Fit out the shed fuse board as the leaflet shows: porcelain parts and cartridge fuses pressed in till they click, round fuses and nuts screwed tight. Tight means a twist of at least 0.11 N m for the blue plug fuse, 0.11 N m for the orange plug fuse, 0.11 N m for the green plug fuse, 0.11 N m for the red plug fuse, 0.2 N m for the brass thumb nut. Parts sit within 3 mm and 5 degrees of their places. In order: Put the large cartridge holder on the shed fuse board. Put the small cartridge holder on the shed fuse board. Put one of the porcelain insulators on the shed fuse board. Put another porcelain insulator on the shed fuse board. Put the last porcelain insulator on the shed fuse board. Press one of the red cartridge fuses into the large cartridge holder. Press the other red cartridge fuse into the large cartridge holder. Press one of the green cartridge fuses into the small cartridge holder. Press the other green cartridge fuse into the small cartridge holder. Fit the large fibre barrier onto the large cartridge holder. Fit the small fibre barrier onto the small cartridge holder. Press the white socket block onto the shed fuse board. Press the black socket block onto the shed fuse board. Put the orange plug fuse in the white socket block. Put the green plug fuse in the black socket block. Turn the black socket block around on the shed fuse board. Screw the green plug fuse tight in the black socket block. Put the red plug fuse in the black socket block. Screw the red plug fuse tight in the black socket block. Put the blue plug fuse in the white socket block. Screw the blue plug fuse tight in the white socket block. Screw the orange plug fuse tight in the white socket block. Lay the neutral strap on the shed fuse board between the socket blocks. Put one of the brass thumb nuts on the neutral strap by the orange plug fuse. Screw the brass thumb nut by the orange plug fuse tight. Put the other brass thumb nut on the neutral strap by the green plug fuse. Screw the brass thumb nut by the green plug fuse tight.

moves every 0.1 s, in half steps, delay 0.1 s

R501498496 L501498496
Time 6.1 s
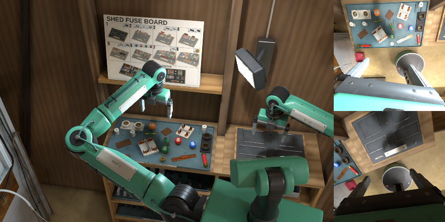C544 R602788507500600500593500463110e674746449 L486767521501600500593499464110e424739457

R503498489 L504490499
R504498476 L507478501e510492513
R505496455 L513458507e516482518
R505494435 L517442511e524464521
R507494419 L523426514e531446522
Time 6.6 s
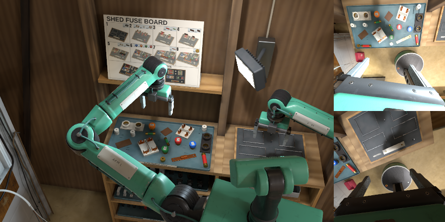C544 R603788501500600500593500463110e677746447 L488761523501600500593499464110e426738459

R509496408 L526416517e537440522
R509494408 L526416517e538442521
R507496414 L524424515e538446518
R505496429 L518438513
R504496448 L511454508
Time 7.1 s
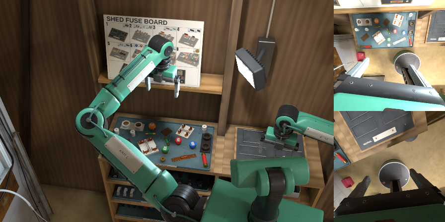C544 R605787479500600501593500463110e687745440 L494741528501600500593499464110e434724464

R503496469 L507474504
hold
hold
hold
L501496496
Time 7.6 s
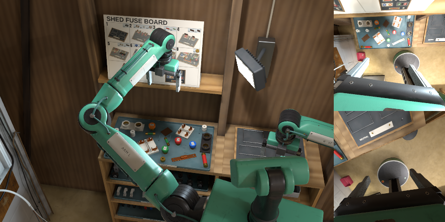C544 R605787474500600500593500463110e690745438 L495737529501600500593499464110e438720466

hold
R503498494 L503494494
L503494491
hold
R501498496
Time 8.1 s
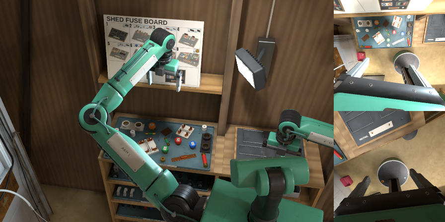C544 R605787474500600500593500463110e690745437 L495736528501600500593499464110e438719466

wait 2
R501502499 L501500499
R501512499e500516500 L503512497e504512501
R500528497e500532500 L501528496e504528501
R501542496e500546500 L501542496e503542503
R500552497e501550501 L501550499e500548503
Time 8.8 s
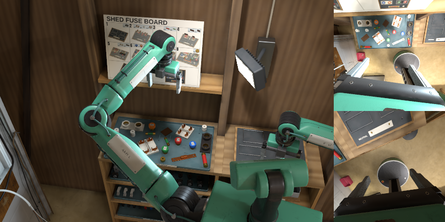C544 R605790474500600500593500463110e690748437 L495740528501600500593499464110e438722465

R501552499e501550501 L500550497e500548503
R501548499e500548500 L501546496e500546503
R501540496e500544500 L501540496e503540503
R501538496e500544500 L501538496e503540503
R501538499e500544500 L501536496e503540503
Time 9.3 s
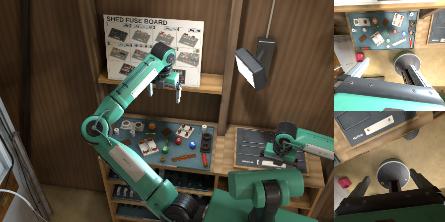C544 R605803474500600500593500463110e690760437 L495753528501600500593499464110e437735465

R501540499e500542500 L501538499e503540503
R500540497e500542500 L501540499e503540503
R501534496e500540500 L501534496e506536503
R500520497e500530500 L501518496e507528501
hold
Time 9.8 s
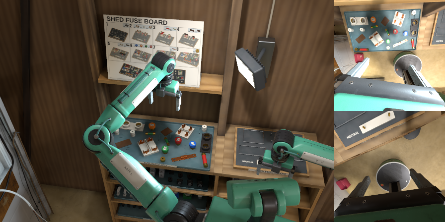C544 R605814474500600500593500463110e690771437 L495763528501600500593499464110e437745465

hold
hold
hold
hold
B500502500
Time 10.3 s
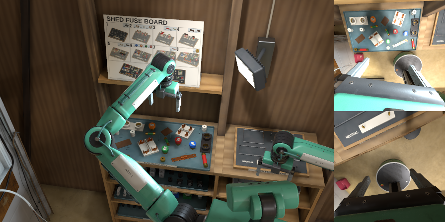C544 R605814474500600500593500463110e690772437 L495764528501600500593499464110e438747465

B501507502
B503515504
B506523506
B507532508
B508540511
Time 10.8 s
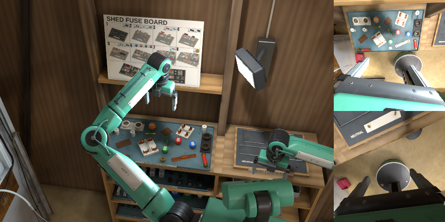C544 R600814477500600500593500464110e684772442 L489764530501600500594500465110e432747467

B510547513
R497498497 B511552515
B512558516
B513563517
B514567518
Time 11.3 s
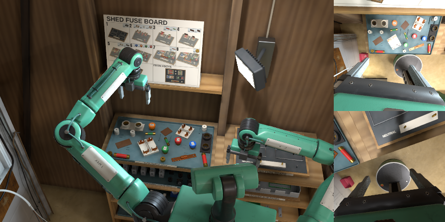C544 R573814493500600500595500468110e659772461 L459764541501600500595500469110e406747475

B514570519
L501498496 B515572519
B515572519
B514571519
B514569519
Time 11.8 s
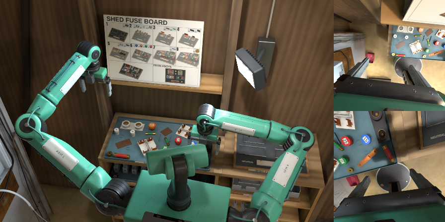C544 R532814513500600500597500475110e621772488 L416764553501600500597499476110e367747484

B514567518
B513563517
B512559516
B511552515
B510546513
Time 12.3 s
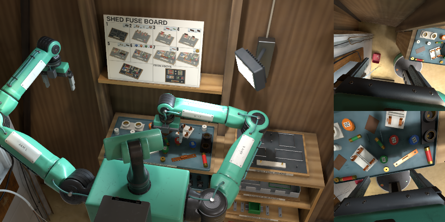C544 R493815530500600500598500481110e584772510 L375764562501600500598499482110e331747489

B508539510
B506531508
B505524506
B503514504
B501506502
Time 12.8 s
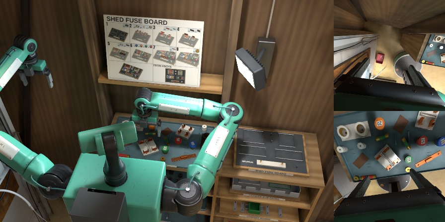C544 R471814538500600500599500485110e563772521 L352764566501600500599499486110e310747492

hold
hold
hold
hold
hold
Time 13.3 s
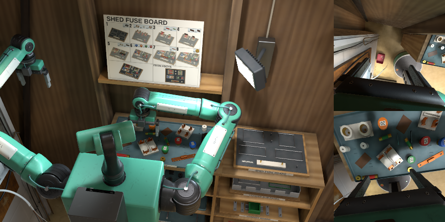C544 R470814538500600500599500485110e561772522 L350764566501600500599500486110e309747492

hold
hold
R503498497
hold
hold
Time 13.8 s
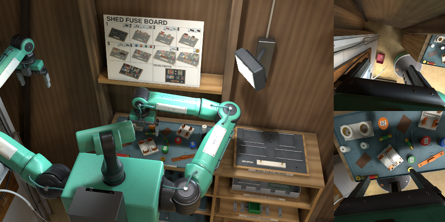C544 R470814538500600500599500485110e561772522 L350764566501600500599499486110e309747492

R503506500500492500500
R506516503500484500482
R509528508500474500500
R510536513500466500462
R510544513500460500500
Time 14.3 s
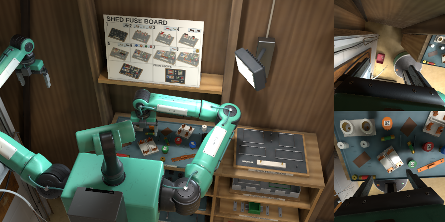C544 R471819540500600500600500499082e561775522 L350764566501600500599499486110e309747492

R510548510501458501475
R507548507501460501500
R506544506500466500478
R506536503500476500500
R504528501500482500500
